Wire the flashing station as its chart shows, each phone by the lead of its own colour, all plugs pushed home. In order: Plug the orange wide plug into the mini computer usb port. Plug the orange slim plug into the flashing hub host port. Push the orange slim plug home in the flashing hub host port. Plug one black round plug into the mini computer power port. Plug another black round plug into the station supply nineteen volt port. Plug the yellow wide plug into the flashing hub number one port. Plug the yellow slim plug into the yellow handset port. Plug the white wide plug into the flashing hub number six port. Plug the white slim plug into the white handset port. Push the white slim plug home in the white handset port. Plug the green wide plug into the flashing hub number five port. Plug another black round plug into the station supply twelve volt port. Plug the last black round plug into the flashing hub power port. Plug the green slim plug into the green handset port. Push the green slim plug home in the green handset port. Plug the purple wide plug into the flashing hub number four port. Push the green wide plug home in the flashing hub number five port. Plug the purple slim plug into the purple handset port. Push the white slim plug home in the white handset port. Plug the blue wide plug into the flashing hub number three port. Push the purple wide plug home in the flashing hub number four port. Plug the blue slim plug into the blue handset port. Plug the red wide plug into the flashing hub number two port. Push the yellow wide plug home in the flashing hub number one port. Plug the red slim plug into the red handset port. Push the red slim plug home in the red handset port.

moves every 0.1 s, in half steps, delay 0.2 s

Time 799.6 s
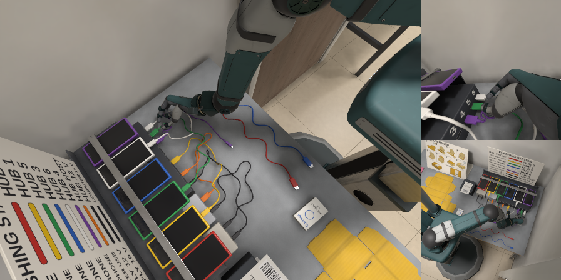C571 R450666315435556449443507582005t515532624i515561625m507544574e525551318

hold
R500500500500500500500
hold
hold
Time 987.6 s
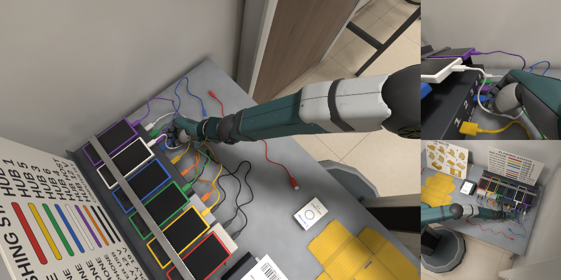C571 R457671300441570460448505585000t514540624i516560627m507543573e566572283

R501500497498500501500t501498500i500497499
Rt501494500i500500499m500500501
R502500499500500500500t501492500i500503499
R503498501t501492500
R504496503t501496500i500502499
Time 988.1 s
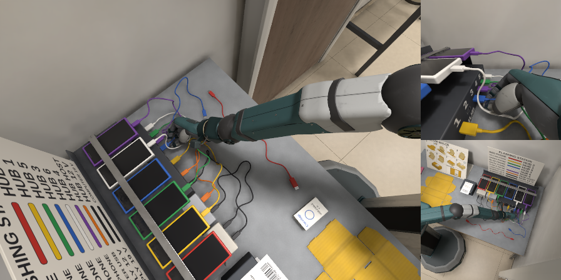C571 R457671300440569460448505585000t514539624i515559626m507543573e566572283

R507492505500502500500
R511488508
R513482511500502500500
R513480511500502500500
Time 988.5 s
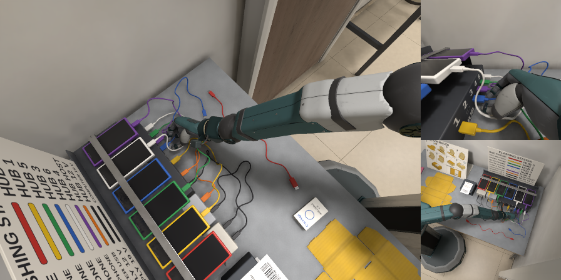C571 R458670300440570460448505586006t515532624i516562625m507544574e566571283

R511486508
hold
hold
hold
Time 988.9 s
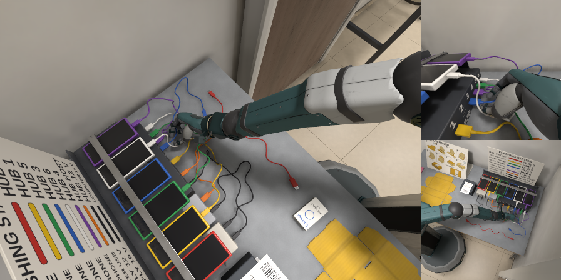C571 R460667302440569461450505586006t515531624i516562625m507544574e566565284

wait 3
R498490505
R497482511500502500500
R494478517
R489482522500502500500
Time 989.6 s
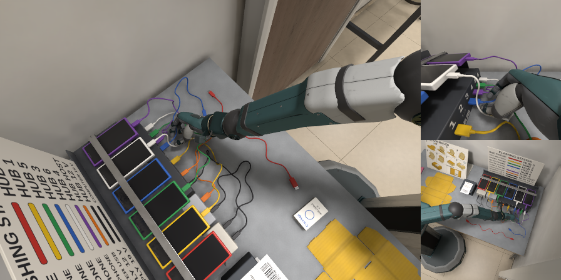C571 R461667302440570461450505586006t515531624i516562625m507544574e566565285

R483486523500502500500
R481494520500502500500
R486498512
hold
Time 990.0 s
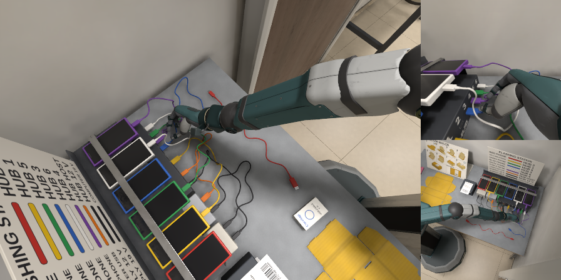C571 R458662306439570462451505587006t515531624i516562625m507544574e566564286

hold
hold
hold
hold
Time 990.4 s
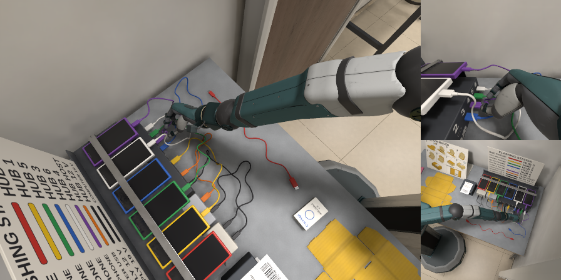C571 R457662308439570462452505587006t515531624i516562625m507544574e566566286

hold
hold
hold
R502500499
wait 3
R490510503
R481522503
R482532501
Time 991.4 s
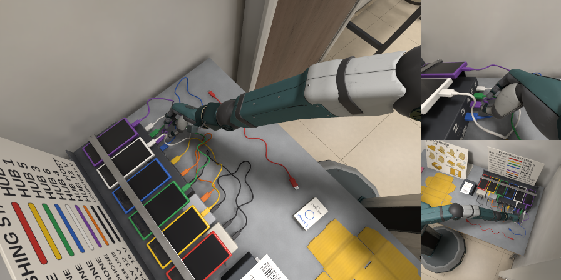C571 R457662308439570462452505587006t515531624i516562625m507544574e566565286

R487532498
R494528497
R496522497
R499516498500500500500
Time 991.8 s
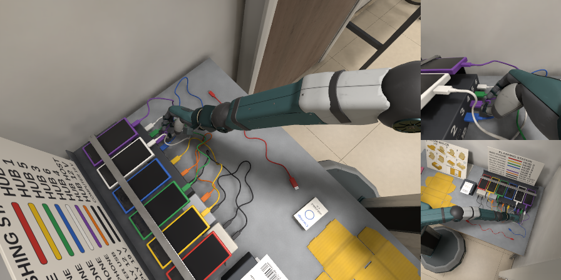C571 R453668308439570462451505587006t515531624i516562625m507544574e567576286

R499512498i500500501
hold
hold
Ri499500500
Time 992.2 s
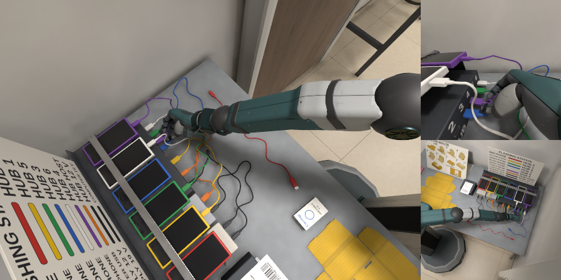C571 R453671308439570462451505587006t515531624i516562625m507544574e568581285

Rm499500501
hold
hold
hold
R496502497
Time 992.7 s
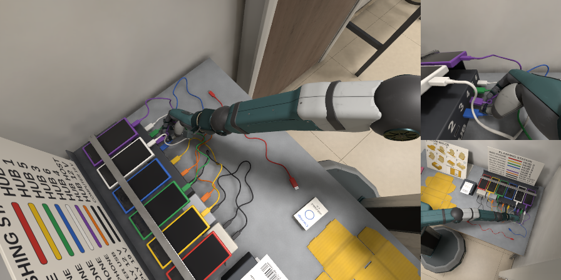C571 R453671307439570462451505587006t515531624i515562626m506543574e568582285

R495504496
R495504496500500500500
R498504496
R499502498
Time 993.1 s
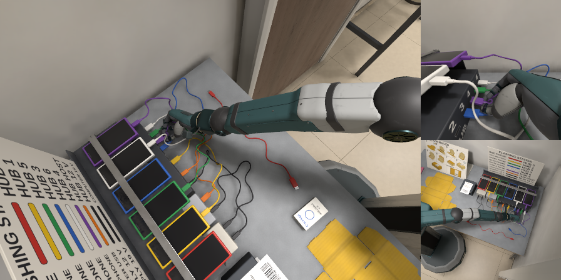C571 R452672307439570461451506587006t515531624i515562626m506544575e569583285

Rt499499500
Rm501500499
R499500498500500500500
Ri500500499
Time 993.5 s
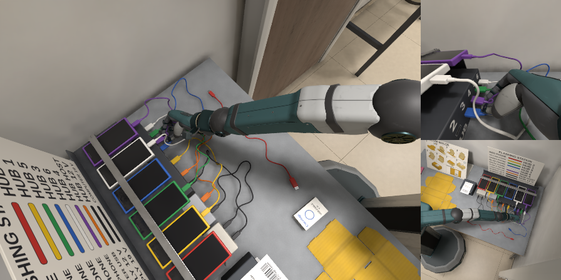C571 R452672307440570461451506587006t516532624i515562626m506544575e569584284

Rt500503501i501494500
hold
Rt500504500i500495500m499500500
Rt501505499i501495499
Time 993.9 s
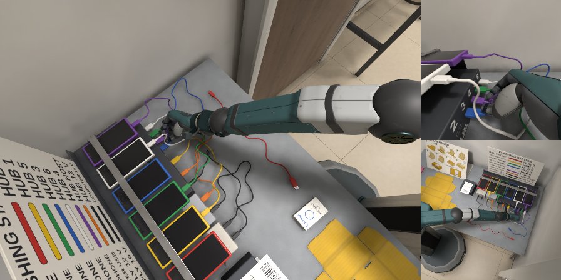C571 R452672307440570461451506587006t515532624i515562625m507544574e569584284

R501500502t501509497i501492497m500500498
Rm500500497
R499500503t501508498
Rt501507498i501494498m500500497
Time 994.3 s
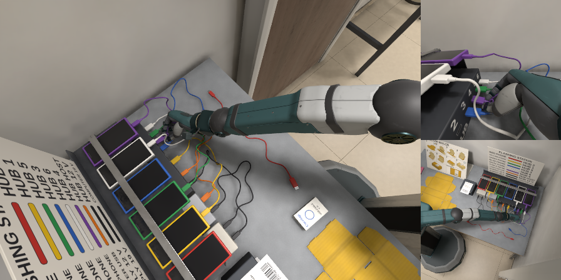C571 R452672306440570461451506587000t515535624i516556625m506544574e569584284

Rt501508498i501493498m500500497
Rt501509497m500500497
Rt502510497i502492497m500500497
Rt502511496i502491496m500500497
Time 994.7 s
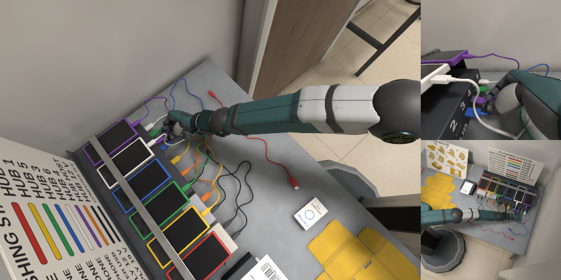C571 R452672307440570461451505587000t514537624i516554625m506544570e569584284

Rt502511497m500500497
Rt501506499i500496499m500500497
Rt501504499i500497499
Rt501505499
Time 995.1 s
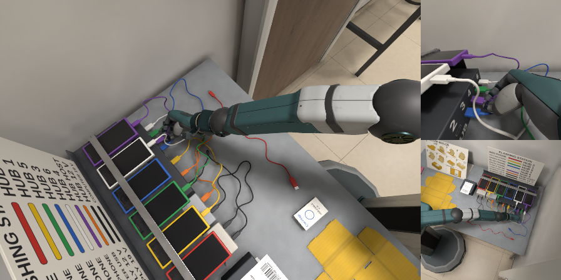C571 R452672307440570461451506587000t515538624i517554624m506544567e569584284

Rt501506498i500495498
R500500500t501503499i500498499
R497498499t501504499m500500501
R497494499i500498500m500499502
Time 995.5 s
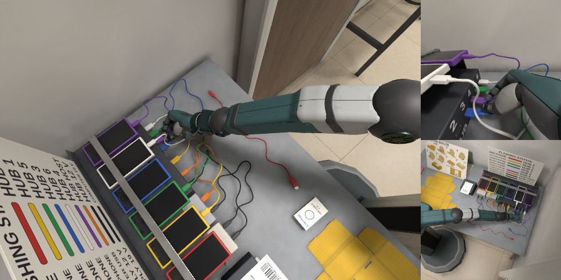C571 R452672307440570461451506587000t514537624i517554625m506545565e569584284

R496492497
R495494491500498500500t502505499i500496499
R494496489i501496499
R493496488t503504499
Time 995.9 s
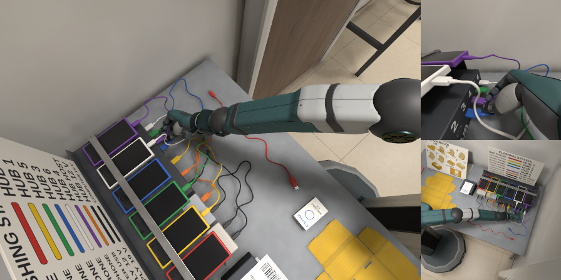C571 R452671307440570461451506587000t513537624i516555625m506544567e569583284

R491496487t503503499i501496499
R492498486t503502500
R492498486501498502500t503501500i500497499m500500501
Rt503500500m500500502
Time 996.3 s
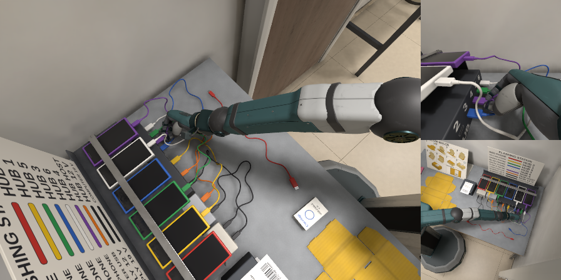C571 R452671306440570461450506587000t512539623i516556626m506544567e568583284

R492500486m500500503
Ri501497499
Rt503499501m500500502
R491500487i501496499
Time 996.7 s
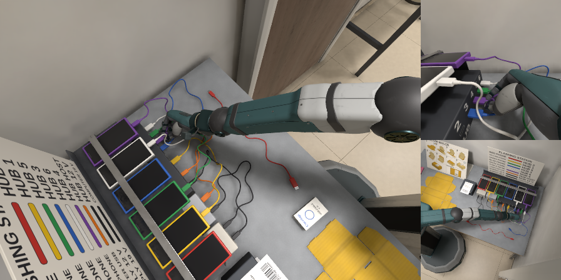C571 R452670306440570461450505586000t512540623i516557626m506544569e568582284

Rt504501500i501494498
Rt504502500i501493498m500500498
R491500487t504501500i501494499
hold
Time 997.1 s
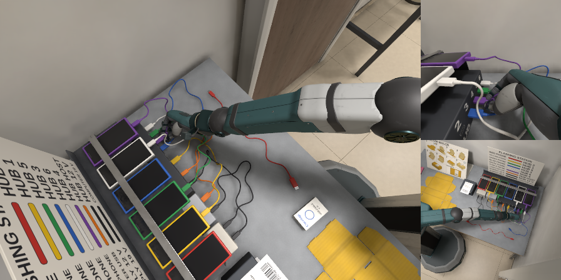C571 R452670306440570461450505586000t512540623i516558626m506544571e568582284

hold
Rt504500500
R489502483i501495499
Ri501496499m500500501
R488502482500498500500t504499501
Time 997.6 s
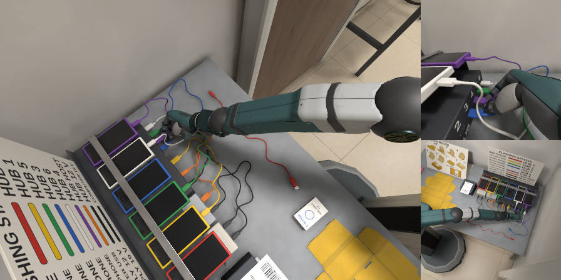C571 R452670306440570461450505586000t512540623i516557626m506544569e568582284

Rt503499501m500500502
hold
hold
R488500482i501496499m500500501
hold
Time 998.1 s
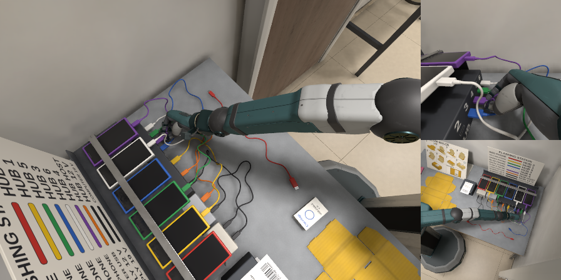C571 R452671306440570461450506586000t512540623i516558626m506544571e568583284

hold
R491500487
R495500491m500500501
R497502495500500500500
R498502496
R499502498
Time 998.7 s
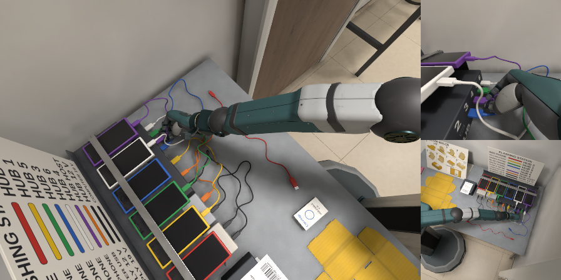C571 R452670306440570461450505586000t512540623i516558626m506544572e568582284

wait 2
Ri500497499
Rt503498500i500499499
Rt503495500i500502499m500500501
Rt503493501i500504500m500500502
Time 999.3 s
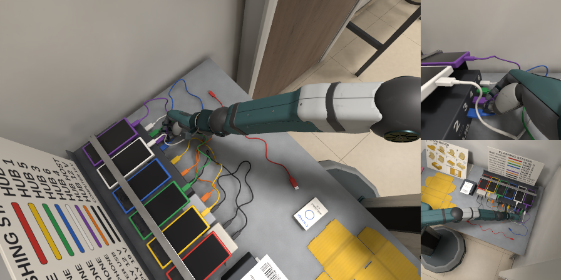C571 R452670306440570461450505586000t513539624i516557626m506544573e568582284

Ri499505500
Rt502494501
Ri499503500
Rt502495501i500502500m500499500
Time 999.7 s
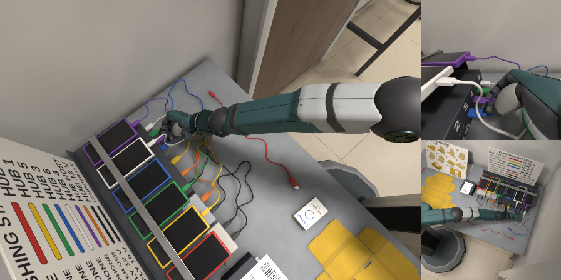C571 R452670306440570461450505586002t514535624i516560625m506544574e568582284

R502500499i500501500
Ri500499500
R503496501t503495501
R503488501498500501500
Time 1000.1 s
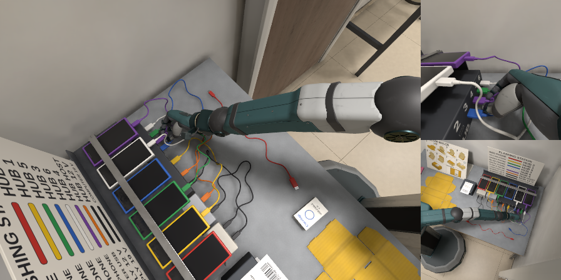C571 R452670306440570461450505586004t514533624i516562625m506543575e568582284

R505480502t502495501
R510474506500502500500
R513470511
R518470515500502500500t499502500i500501500
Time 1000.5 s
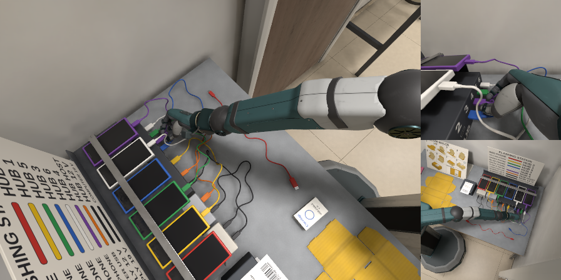C571 R453668306439569461450505587007t517530625i515561625m506543575e567578285

R517472514500502500500t498503499
R512482509
hold
hold
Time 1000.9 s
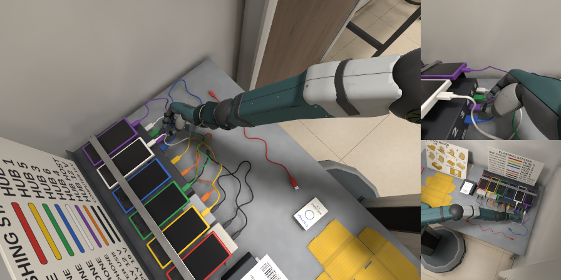C571 R456662309439569462452505588006t516531625i516561625m506543575e566567286

hold
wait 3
R518488513500504500500
R538474527500506500500
R550466537503504496500
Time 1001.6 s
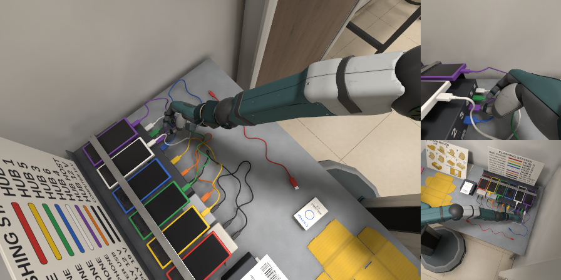C571 R456662309439570462452505588005t515532624i516561625m506543575e566566287

R552472537509500491500
R552480537517490481500
R553486539525480470500
R551492538529474466500
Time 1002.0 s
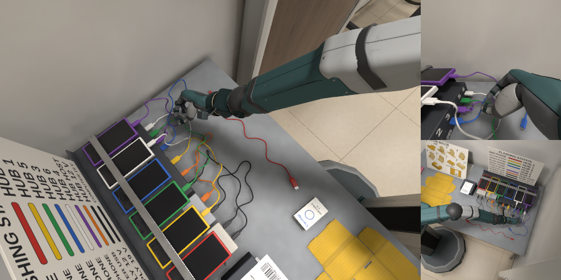C571 R466656317441573466454504589005t515532624i516561625m506543575e568554290

R549494539527472467500
R532498526517482477500
hold
hold
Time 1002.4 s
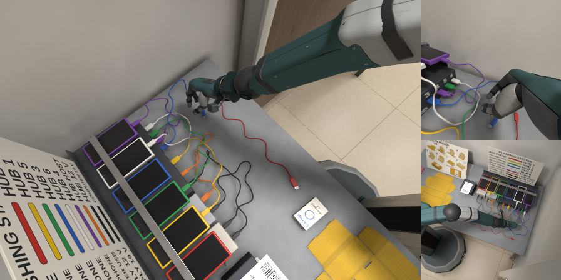C571 R477655325464590474439499580005t515532624i516561625m506543575e570545294

hold
Rt500499501i500502501
Rt500490502i499513502
Rt500474503i499529502
Rt500463500i499537499
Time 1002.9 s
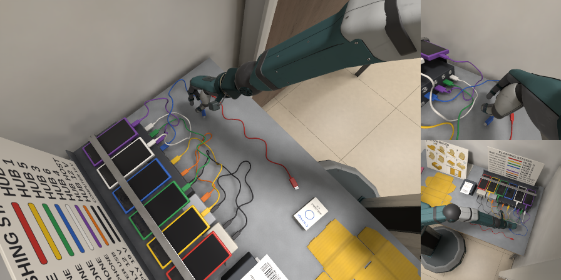C571 R478655325466591474438500579006t515532624i516562626m506543575e571544295

Rt500465497i500532496
Ri501518496
hold
hold
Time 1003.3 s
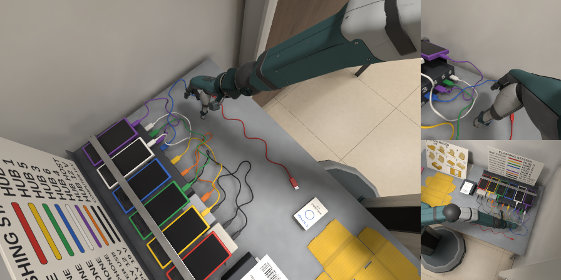C571 R478655325466591474439500579057t515498626i514598626m506543575e571544295

hold
R504506507511488492500t500515501i500489501
R509514516523474483500t501517499
R512530521530464479500t500515497i500487500
